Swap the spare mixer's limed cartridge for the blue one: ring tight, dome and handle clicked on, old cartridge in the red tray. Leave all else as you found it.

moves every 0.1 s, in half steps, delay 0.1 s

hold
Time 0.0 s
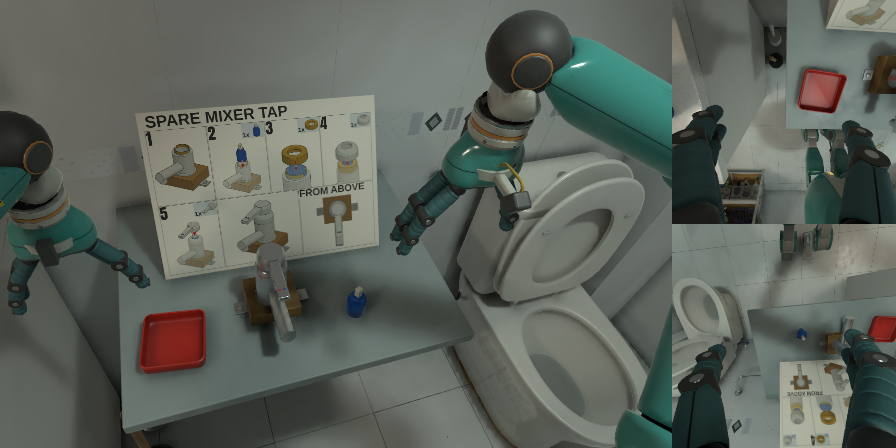C547 R546611348501600500404501473126t500425646i512574647m488574647e614582332 L427642341501600500597499526126t500575645i512426647m488426647e409599270

B501501505
B504502515
B507503522
B506503519
hold
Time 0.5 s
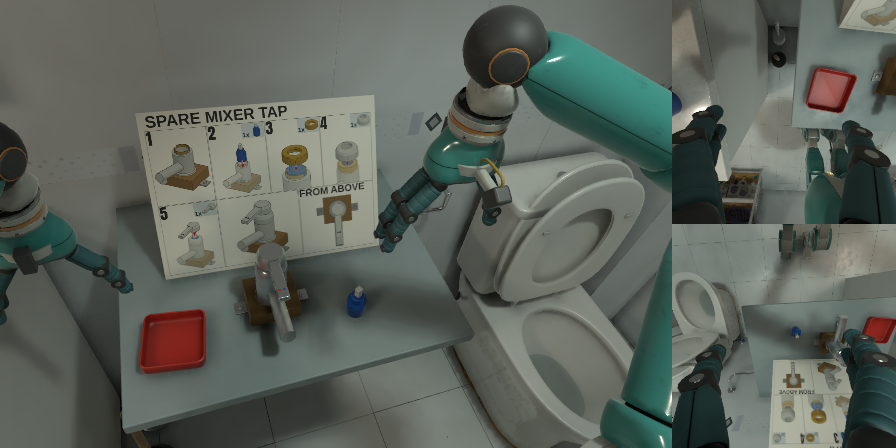C547 R539612350501600500405501468126t500425646i512574647m488574647e607582338 L420642338501600500595499531126t500575645i512426647m488426647e406599265

hold
hold
hold
hold
hold
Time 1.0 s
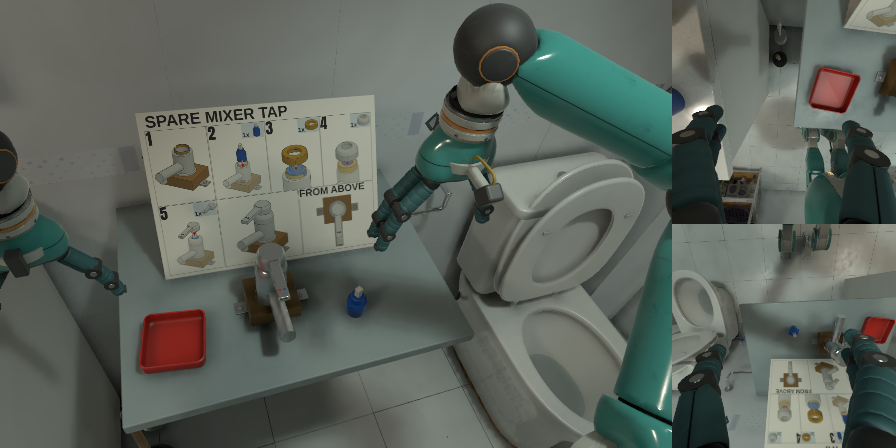C547 R539611350501600500405501468126t500425646i512574647m488574647e607582338 L421642337501600500595499531126t500575645i512426647m488426647e406599265

hold
Rt500503500i500497500m500497500 L520506514t500497500i500503500m500503500
R500500500500498500500t500512500i500489500m500489500e498506506 L541514533500502500500t500488500i500512500m500512500
Ri500488500m500488500e497508507 L559518547t500488500i500512500m500512500
Rt500510499i500489499m500489499 L565520553500502500500t500489500i500511500m500511500
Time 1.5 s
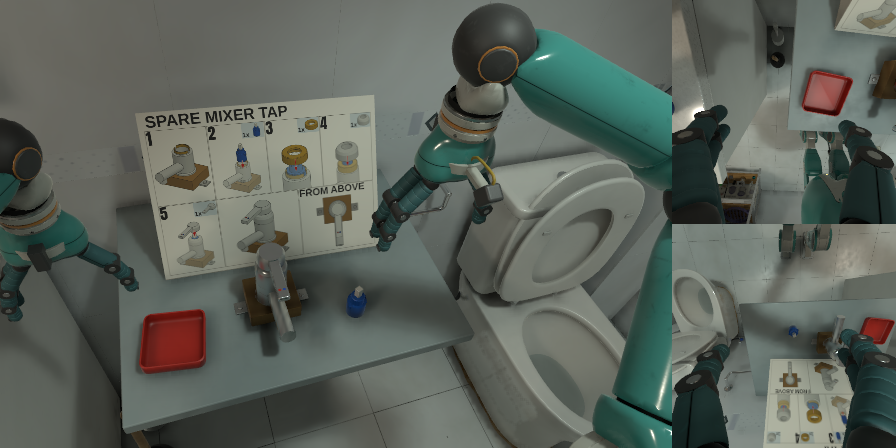C547 R539611350501600500405501467118t500432646i512567647m488567647e607582338 L426644342500600500595500530118t500568646i512433647m488433647e408599269

Rt500507499i500490499m500490499 L556518543t500493500i500511500m500511500
Rt500506500i500489500m500489500 L538512530t500494500i500511500m500511500
Rt500506500i500488500m500488500 L518506514t500495500i500511500m500511500
Rt500506500i500487500m500487500 Lt500494500i500511500m500511500
Rt500507500i500488500m500488500 L500500500t500493500i500510500m500510500
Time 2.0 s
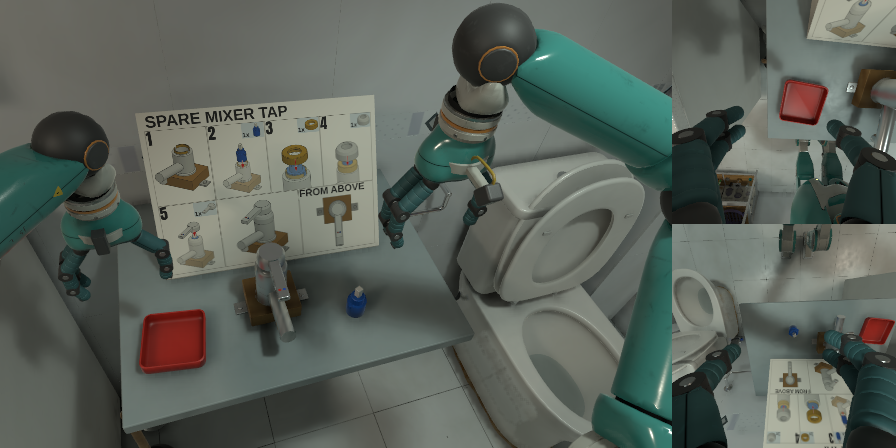C547 R539611350501600500405501467087t500444646i512548647m488548647e607583339 L437647350500600500596500530088t500556646i512451647m488451647e413598280

Rt500508500i500490500m500490500 Lt500492500i500504500m500504500
Rt500509500i500495500m500495500 Lt500491500i500504500m500504500
Rt500509500i500496500m500496500 Lt500491500
R495500502t500509500 Lt500496500i500507500m500507500
R483500511t500499500i500497500m500497500 Lt500502500i500501500m500501500
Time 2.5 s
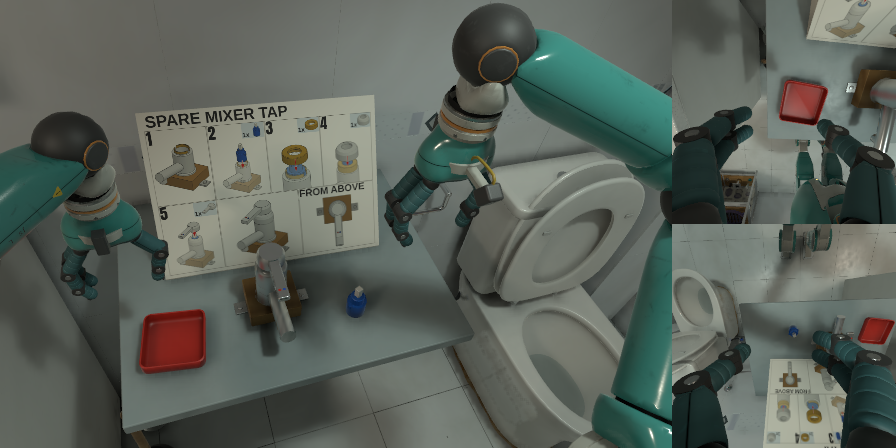C547 R539611350501600500405501467067t500455646i512539647m488539647e607583339 L437647350500600500596500530071t500545646i512457647m488457647e413598280

R463504522502500501500t500512499i500488499m500488499 Lt500498500
R443508531t500501500i500499500m500499500
R426512540502500501500t500513498i500493499m500493499
R411520547502502501500t500499500i500506500m500506500e416514523
R401530549e402526526
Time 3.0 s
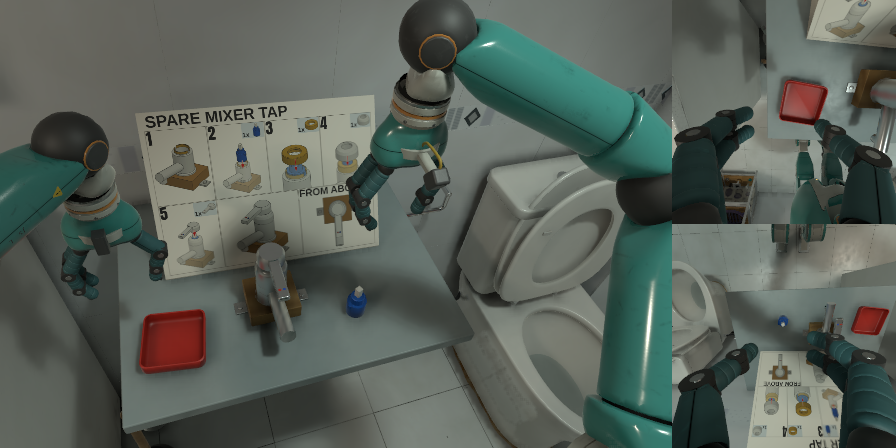C547 R522614359500600501405500468050t500465645i512532646m488532646e590584343 L437647350500600500596500530067t500543646i512458647m488458647e413598280

R398540546501502503500e399530521
R398550542e402536515
R404556536502502501500e406540510
R416558527e414540505
R430556520500502500500e429538500
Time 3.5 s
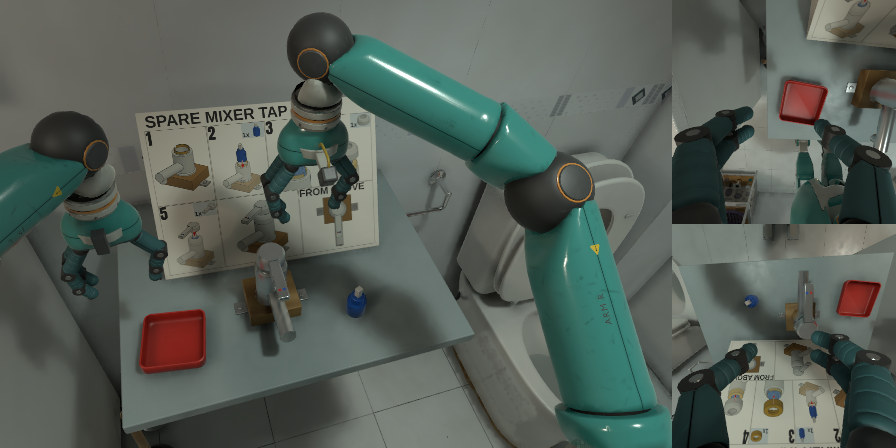C547 R495628369500600500405500470059t500461645i512538646m488538646e563594347 L437647350500600500596500530067t500543646i512458647m488458647e413598280

R447548514500502500500e444534500
R465534508
R481518503
hold
hold
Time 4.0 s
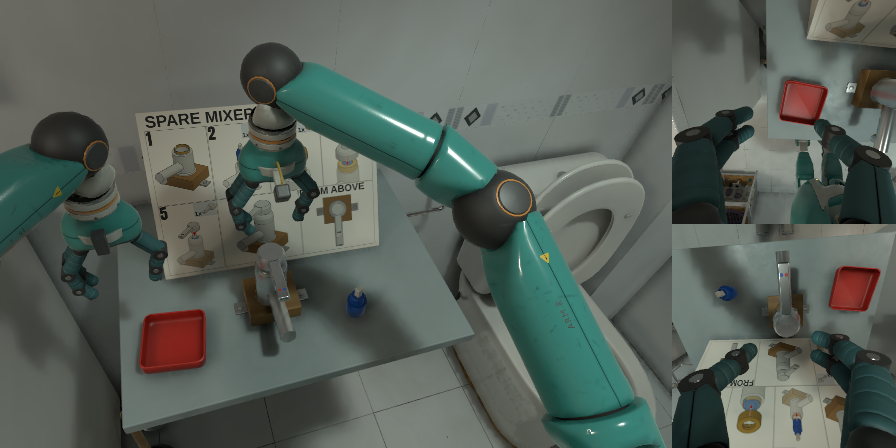C547 R487636371500600500405500470059t500461645i512538646m488538646e554599346 L437647350500600500596500530067t500543646i512458647m488458647e413598280

hold
hold
R496518494t500501500i500499500m500499500
R495538490500498500500t500505500i500496500m500496500
R497550492t500503500i500498500m500498500
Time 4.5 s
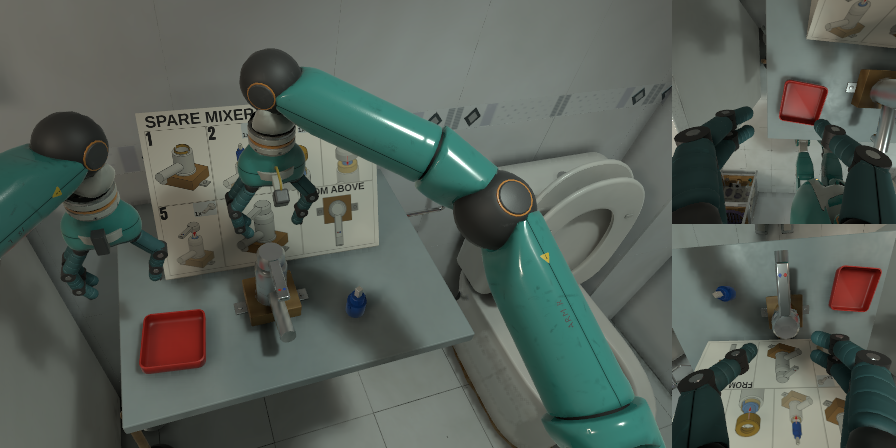C547 R486640370500600500405500470057t500462645i512537646m488537646e556601348 L437647350500600500596499530067t500543646i512458647m488458647e413598280

R499552497t500508499i500494500m500494500
R500552500t500499500i500499500m500499500
R500552500t500500501
R500546500
R499536502t500504500i500496500m500496500
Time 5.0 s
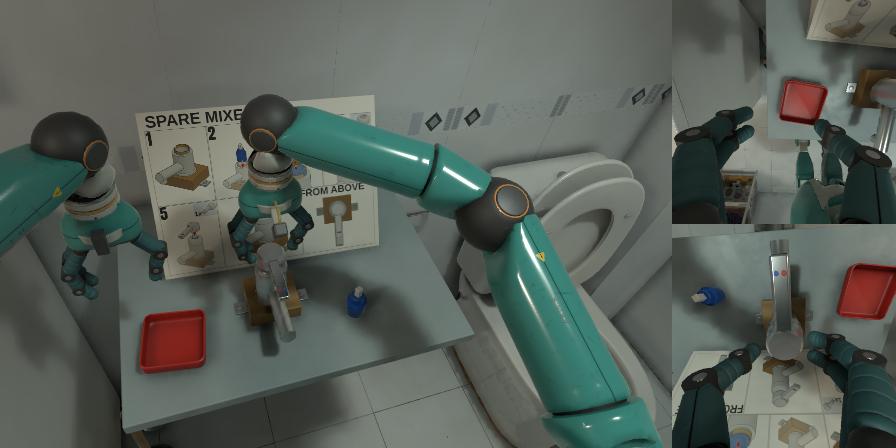C547 R486653369499600500405500470052t500465646i512534646m488534646e558608352 L437647350500600500596500530067t500543646i512458647m488458647e413598280

R501518503501498498500t500511499i500488500m500488500e502502501
R500506500t500510497i500493499m500493499
R501498498500500500500t500502500i500498500m500498500
Rt500509498i500494499m500495499
Rt500523493i500483496m500483496
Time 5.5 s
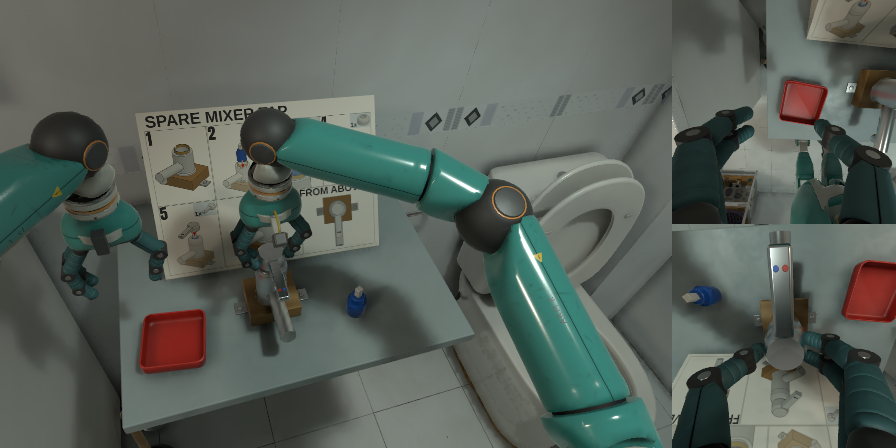C547 R486656370500600500405500469040t500472645i512528646m488528646e559608352 L437647350500600500596500530067t500543646i512458647m488458647e413598280

Rt500535484i500472490m500472490
R498500499t500536482i500471489m500471489
Rm500471489
R498496499t500534484i500473490m500472490
R498484499
R499468497m500473490
R501454498
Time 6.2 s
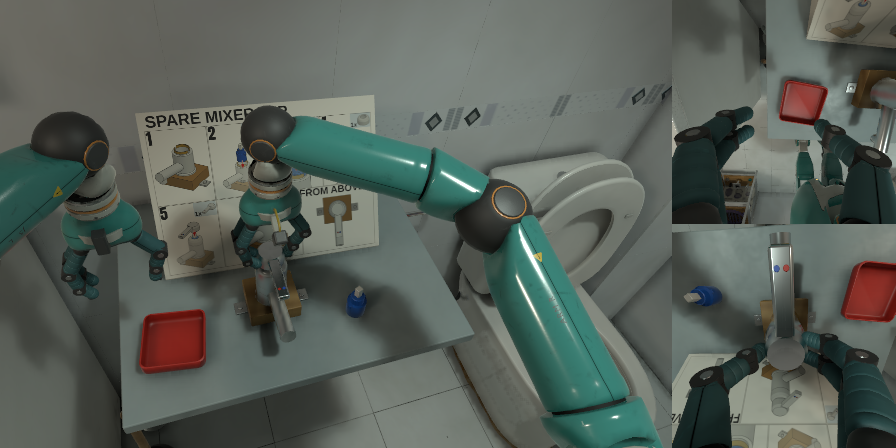C547 R486653370500600500405500469035t500474645i512526646m488527646e558607352 L437647350500600500596500530067t500543646i512458647m488458647e413598280

R502456501 L504500501
R519462507t500533485i500473491 L520500508
R541472516 L543498517
R569486527e563490516 L569496527e535484537
R588500534t500532485m500473491e582496521 L588496534e549480549
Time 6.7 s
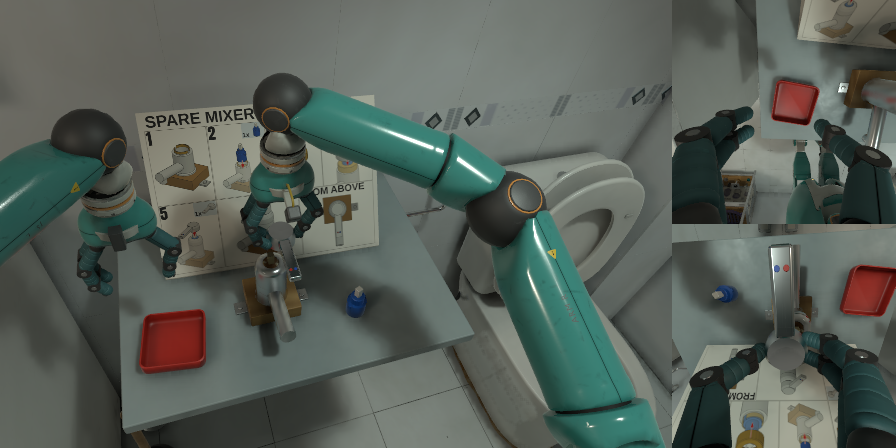C547 R492644372500600500405500469035t500474645i512526646m488527646e561603351 L443647353501600500595499530067t500543646i512458647m488458647e415597282

R595506537e589504520 L597494538
R598508536498502499500i500474491e588508515 L599496539
R596510535e584508509 L599496537
R593516537e581514506 L599496537
R584538533e575522506 L593496537
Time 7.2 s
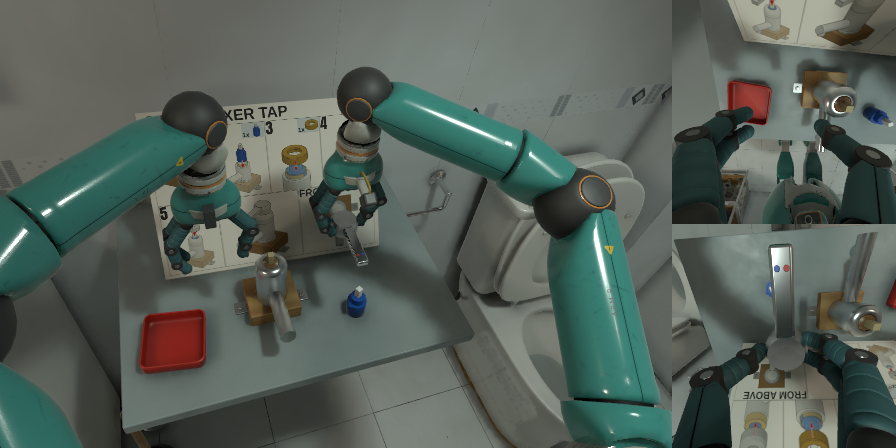C547 R520647383500600500405500470035t500474645i512526646m488527646e589605356 L473646364500600500595500530067t500543646i512458647m488458647e435593300

R571560528e567528505 L582502532
R547580518e549536506 L556510522
R524594509t500531486m500474491e531538508 L532516512
R507600503 L512514507
R502600501 L502510501
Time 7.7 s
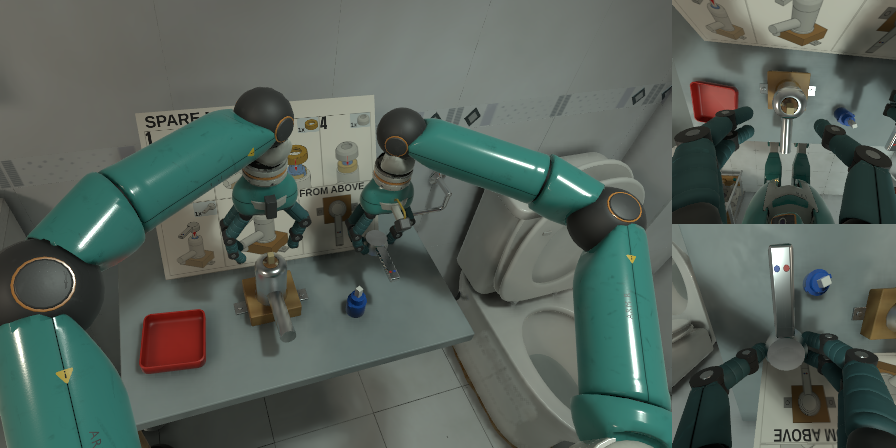C547 R532666388500600500405500470035t500474645i512526646m488527646e600612358 L486648369500600500596500530067t500543646i512458647m488458647e445593307

R500588500
R500568500500498500500
R500544500
R500528500t500524491i500480494m500480494
Rt500508498i500493499m500493499
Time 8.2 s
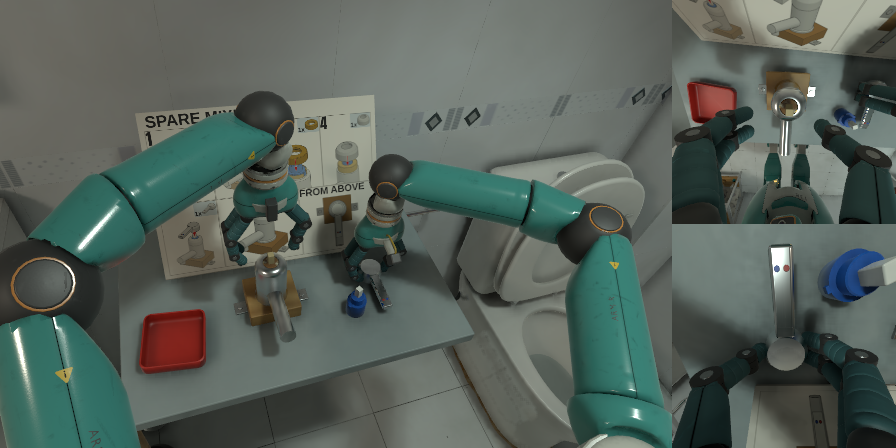C547 R532686388500600500405500469035t500474645i512526646m488527646e601623360 L486649369500600500595500530067t500543646i512458647m488458647e445594307

R501502498500498500500t500499500i500501500m500501500
Rt500498500i500502500m500502500
R500504500500502500500t500498500i500503500m500503500
Rt500497500i500504500m500504500
Rt500491500i500509500m500509500
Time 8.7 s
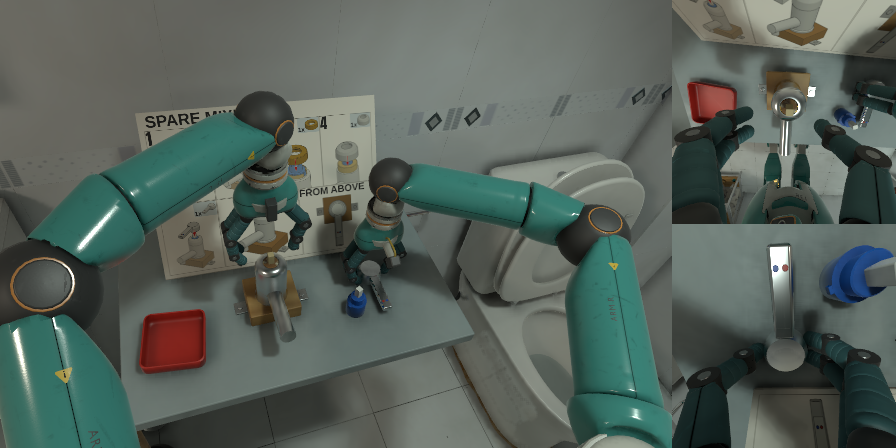C547 R532686388500600500405500470042t500470645i512529646m488530646e602623360 L486649369500600500595500530067t500543646i512458647m488458647e445594307

Ri500510500m500507500
Ri500509500
R500494500i500507500 L501504503i500501500m500501500
R501472498e499484497 L505516509t500496499i500503499m500503499
R503450499500502500500i500500501e500470494 L509532514t500498500i500502500m500502500
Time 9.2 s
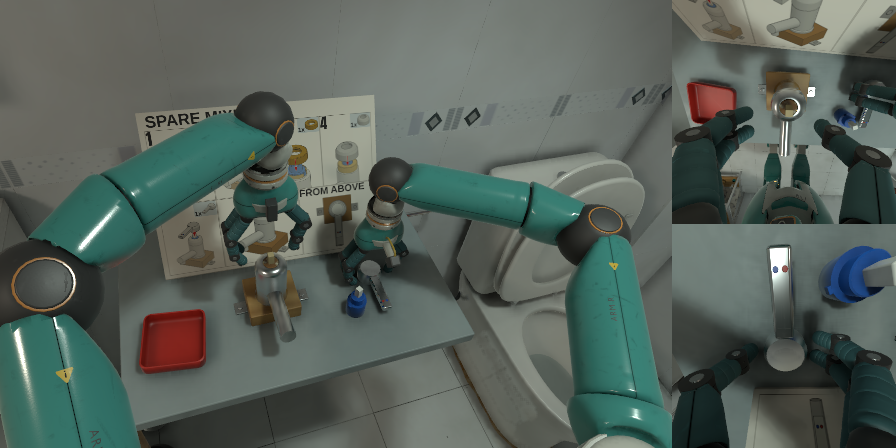C547 R532684387500600500405500470059t500462645i512540646m488537646e602622360 L486650370500600500595500530066t500542646i512459647m488459647e445594308

R506438496500512500500i500498500 L508544512t500494499i500505499m500505499
R508436490500524500500t500499500i500497500m500501500 L503552503t500499500i500501500m500501500
R511434487500532500500 L500544500t500496500i500503500m500503500
R514438486500536500500i500499500 L498536499t500496500i500504500m500504500
R514438486500536500500m500501500 L500520500t500490500i500511500m500511500
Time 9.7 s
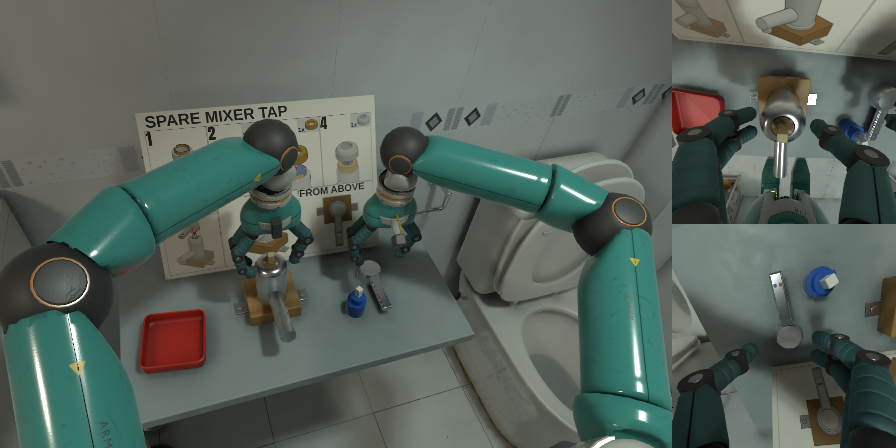C547 R534666385500600501400500492059t500462645i512538647m488537646e604613357 L487662372500600500595500530057t500537646i512463646m488463646e445599310

R514438486498536499500t500499500 Lt500491498i500507499m500507499
R516438487498538499500m500501500e510468485 L500500500t500498500i500502500m500502500
R514440486500536500500e511466483 Lt500490498i500507499m500507499
R511450487500530500500 Lt500475493i500519496m500519496
R508464490500522500500 Lt500462484i500529491m500529491
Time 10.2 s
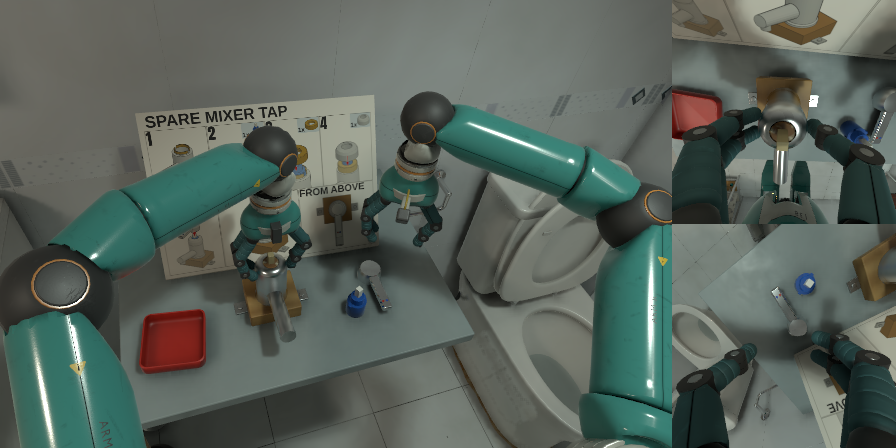C547 R538650381500600500403500525060t500461645i512538647m488538646e607606353 L487663372500600500595500530047t500532645i512468646m488468646e444600310

R506480496500512500500 Lt500462483i500529491m500529491
Lt500462483i500529490m500530490
Lt500465486i500527492m500528492
Lt500466486
L501498498
L501484498
R496500499500504500500 L501468498
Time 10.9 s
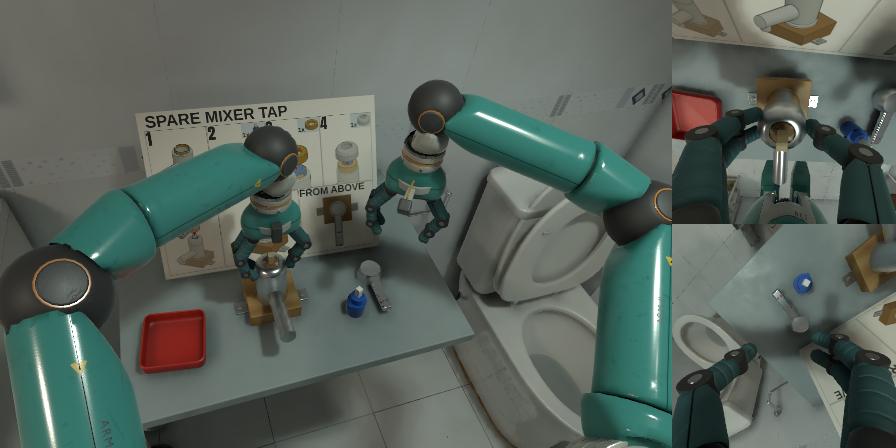C547 R539648381500600500405500530060t500461645i512538647m488538646e607605353 L488663372500600500595500530045t500531645i512469646m488468646e445600310

R481498495500528500500 L501450498
R461498491500554500500 L496448500
R446498490500572500500e456482502 L482452502
R440496489500584500500e451478500 L465458501
R439494487500588500500e449482499 L437476501
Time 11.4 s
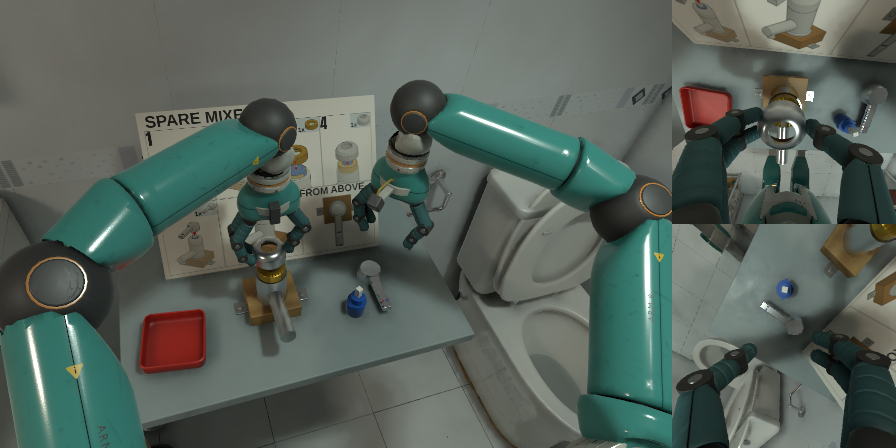C547 R530648379500600500426500567060t500461645i512538647m488538646e598601354 L485650372500600500595500530045t500531645i512469646m488468646e445595308

R439496487501588503500e447484499 L411496502
R438498489501588503500e446482496 L397508500
R438496489500590500500e445484493 L396510502
R439496487500590500500e441484492 L400520502
R439496487502588501500e442484488 L409538501499500502500t500467487i500526492
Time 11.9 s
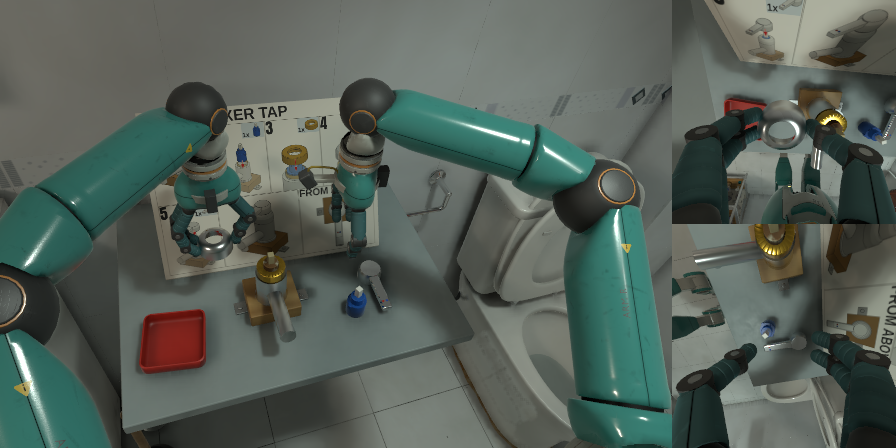C547 R515647376500600500492500600060t500461645i512538647m488538646e586598353 L463649372501600500596499530045t500531645i512469646m488468646e434597303

R438494489501588503500e441484486 L435562502
R438496489501588503500e442488484 L463588501
R440496489499588502500e438490482 L485600500
R440496487499588502500e440490478 L496602500
R444498489502588501500 L500590500
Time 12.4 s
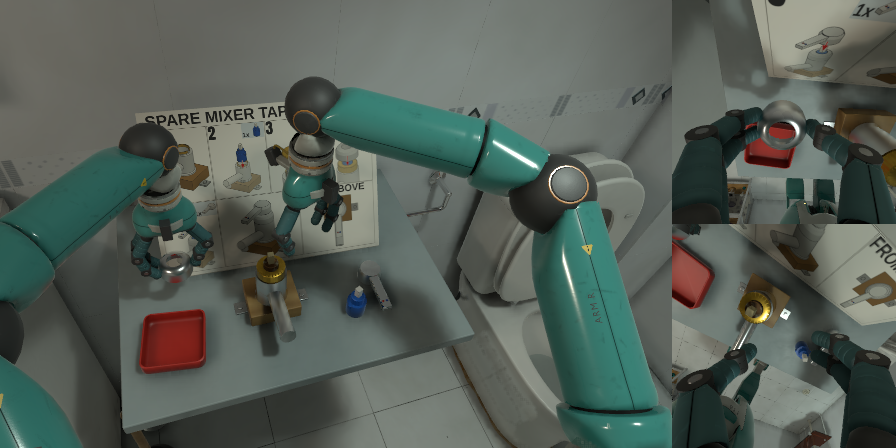C547 R496646372500600499574500567060t500461645i512538647m488538646e566593347 L448671372500600500595500530045t500531645i512469646m488468646e425608302

R451502489502584501500 L503574499
R462510492499558502500 L502548501
R476516495499528502500 L502528501t500474492i500520495m500521495e501506503
R489516500 L500512500t500491498i500507499m500507499
R496510500 Lt500501500i500499500m500499500
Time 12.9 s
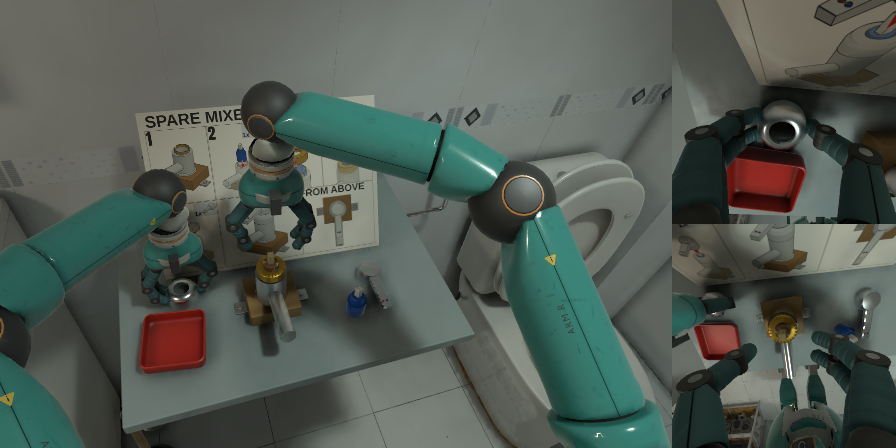C547 R486648369500600500598500521060t500461645i512538647m488538646e556595345 L448686372500600500595500530045t500531645i512469646m488468646e424613303

R500504500500500500500 Lt500502500i500498500m500498500
Lt500503500i500497500m500497500
L500502500t500503500i500496500m500496500
Lt500509500i500492500m500492500
Lt500508500
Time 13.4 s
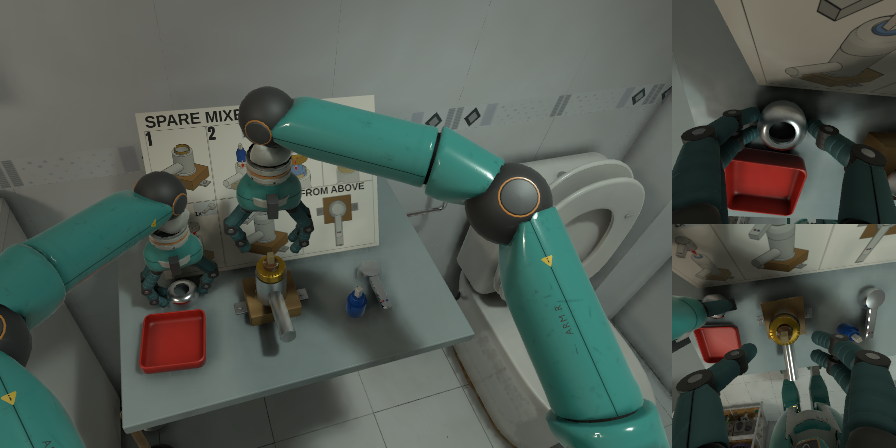C547 R486649369500600500598500520060t500461645i512538647m488538646e557595345 L448686372500600500595500530053t500535645i512465646m488465647e424613303

Lt500506500i500495500m500493500
R500504500t500501500i500499500m500499500 L500496500t500502500
R502518501 L500478500m500497500
R502536501m500500501 L499454497t500499500i500501500m500499500
R502548501t500505500i500497500m500497500e505510509 L494434487t500496500i500503500m500504500
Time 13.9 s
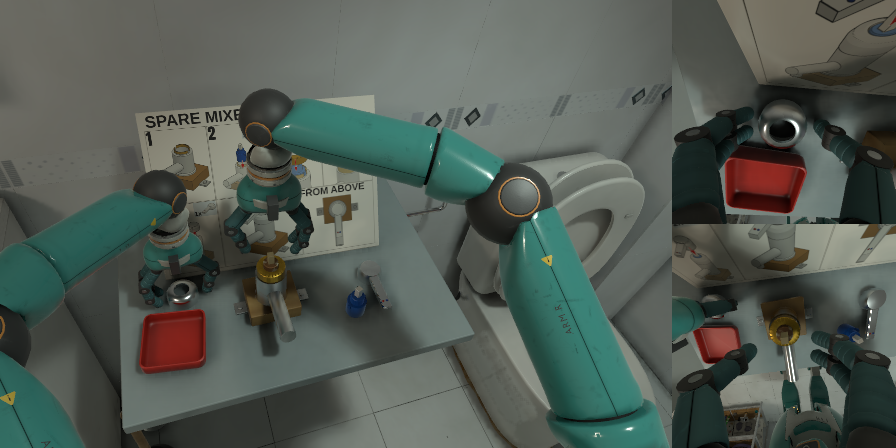C547 R486651370500600500598500520059t500461645i512538647m488537646e557596346 L448683372500600500595500530067t500542645i512459646m488457647e424611302

R502552501t500502500m500498500 L488422476m500503500
R500544500t500506499i500495499m500495499 L480424458i500503500m500505500
R500536500t500502500i500497500m500497500 L473430444t500495500i500504500
R500520500t500509500i500494500m500490500 L470432439t500484498i500512499m500512499
R500506500500498500500t500504501m500495501 L472434440t500496500i500505500m500505500e472470440
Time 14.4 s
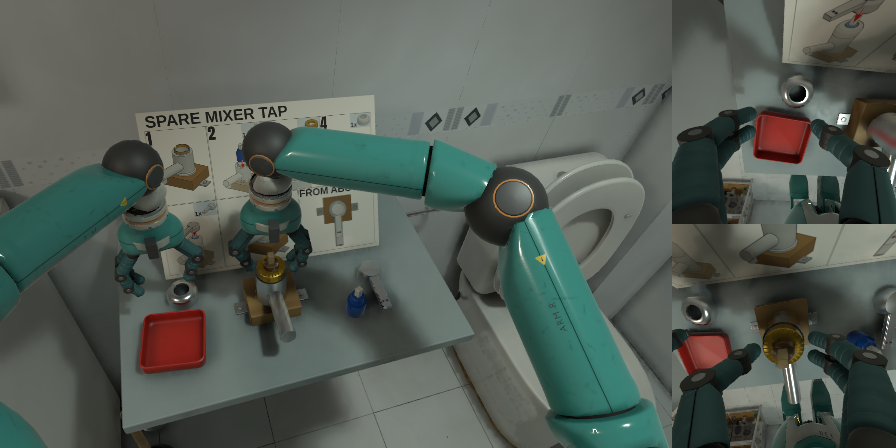C547 R486663370500600500598500520050t500466645i512533646m488533646e558599348 L443663362500600500595500530057t500537645i512463646m488461647e417602289

Rt500500501i500495500m500495500 L474438445i500501500m500501500e478474446
Rt500498500i500495500m500496500 L477446450i500499500m500501500e480482451
R500500500500502500500t500503499i500499500m500498499 L482462463i500499500m500501500
Rt500518495i500489497m500488497 L489476479
Rt500532488i500479493m500478492 L495488491
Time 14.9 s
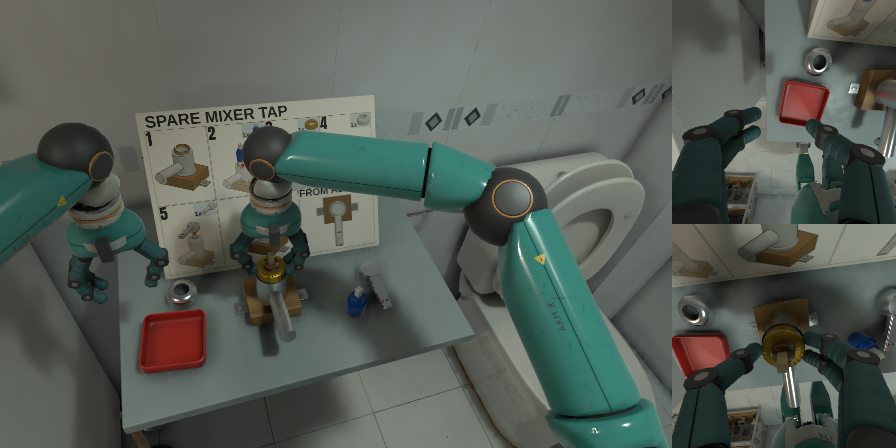C547 R486663370500600500598500520043t500468645i512528646m488528647e558599348 L437649349500600500596500530049t500533645i512468646m488467646e412598278

Rt500537484i500473490m500472490
Rt500534485i500474491m500473490
Rt500533486i500475491m500474491
R502498501500492500500t500530488i500477492m500475492
R502498501501456498500i500477493m500476493
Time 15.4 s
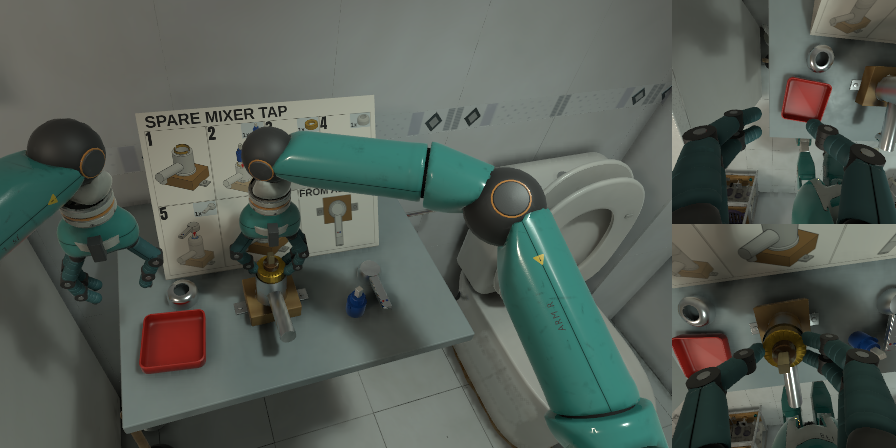C547 R486663369500600500597500523038t500471645i512527646m488527646e558600348 L436648348500600500596500530049t500533645i512468646m488467646e412597278

R502498501501416498500t500529489i500478493m500477493
R502500501500398500500e505512509
R502500501500394500500t500528490i500479494m500478493
R502500501501394498500t500527490
R502500501501394498500e503514508
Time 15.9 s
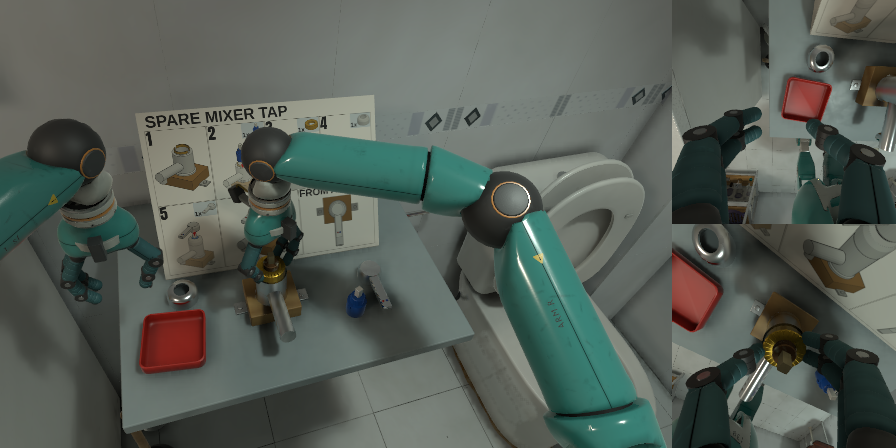C547 R486663369500600500543500590039t500471645i512527646m488527646e559604350 L436648348500600500596500530049t500533645i512468646m488467646e412598278

R502500501500394500500t500526491i500480494m500479493
R502500501498394499500
R502500501499394497500e500512504
R502500501501394498500
R502500501501394498500
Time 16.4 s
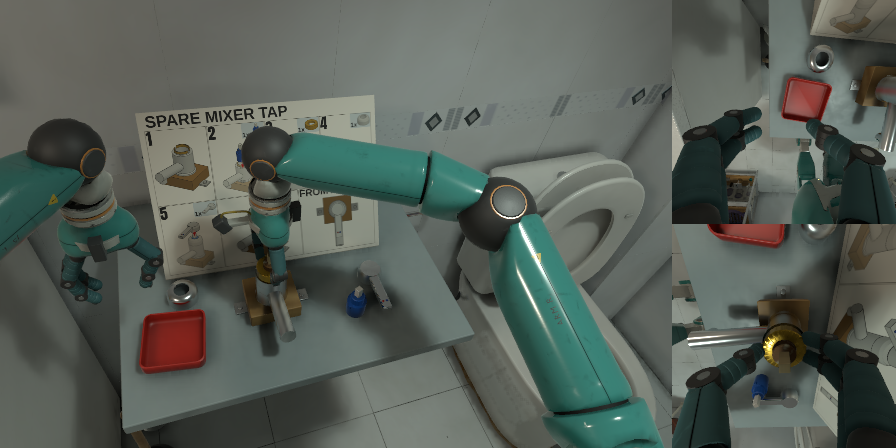C547 R486663369500600500448500585039t500471645i512527646m488527646e559607352 L436648348500600500596500530049t500533645i512468646m488467646e412597278

R502500501501394498500e500510504
R500500500501394498500
R500500500499392497500
R500500500498392499500e499510504
R502502501500394500500
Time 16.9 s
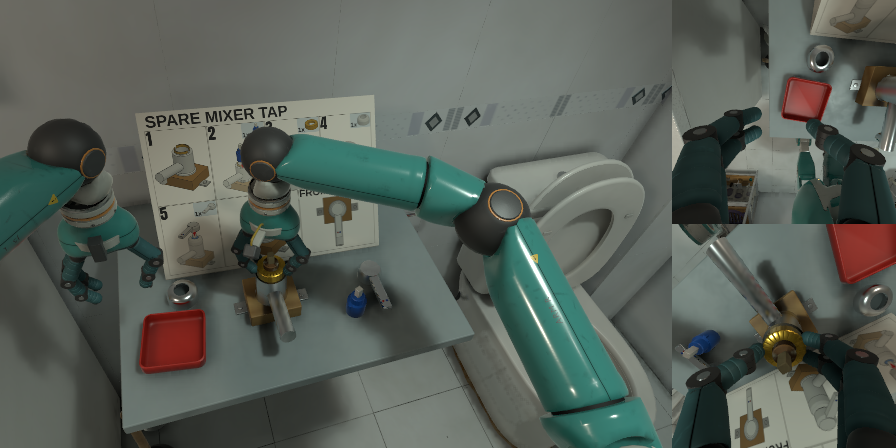C547 R486663370500600500400500502039t500471645i512527646m488527646e559611354 L436648348500600500596500530049t500533645i512468646m488467646e412597278

R500502500501394498500t500525492i500481494m500480494
R500502500501394498500
R500502500499394497500e497508501 L500500500
R500502500499394497500
R500502500501394498500
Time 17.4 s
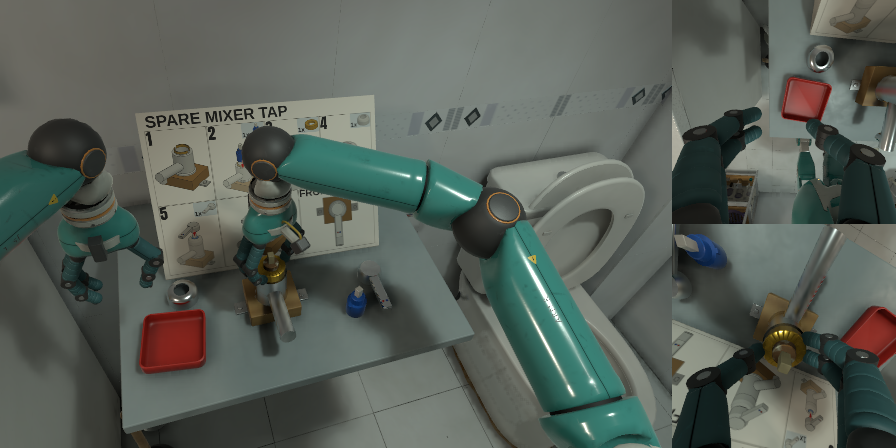C547 R486663370500600500444500417039t500471645i512527646m488527646e559614355 L436648348500600500596500530049t500533645i512468646m488467646e412597278

R500502500500394500500e501508503
R500502500501392498500
R500502500501392498500
R500502500501394498500e502506501
R501502498500394500500t500519495i500486496m500485496
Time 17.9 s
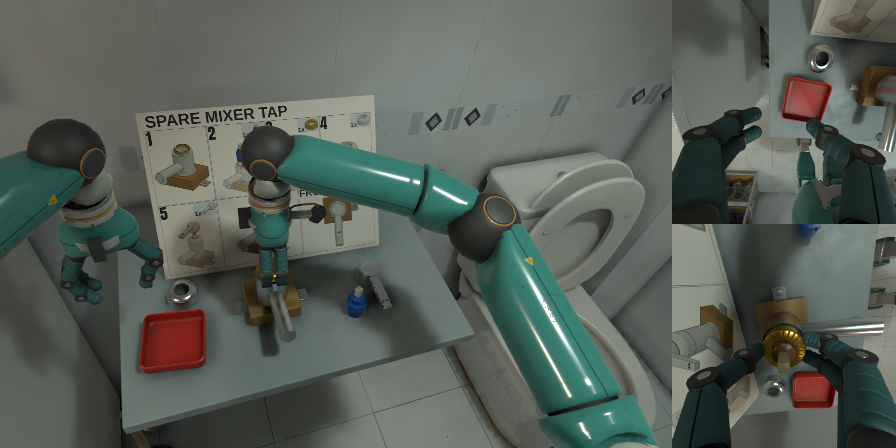C547 R486663370500600500539500408039t500471645i512527646m488527646e559616355 L436648348500600500596500530049t500533645i512468646m488467646e412598278

R501502498500394500500t500506499i500495499m500495499
R500502500501400498500t500499500i500501500m500501500e502506501
R500502500501436498500t500498500i500502500m500502500
R500502500500476500500t500498500i500503500m500504500
Rt500497500i500504500m500504500
